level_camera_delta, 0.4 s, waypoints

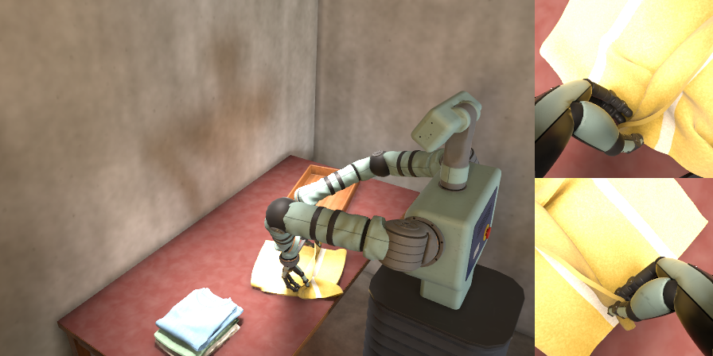R 161 1107 1421, 63 74 -24, -72 67 17, 0, tips 13 31 106, 19 41 105, 4 42 106. L 96 1111 1210, 63 74 -22, 67 -67 -33, 24, tips 13 -21 104, 18 -58 105, 4 -58 105. Base. Camera 1151, -1 50 87, 100 2 0

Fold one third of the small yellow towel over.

R500500500t502523491i497486493m500493497 L498501496499499501499t500498500i500503500m500502500
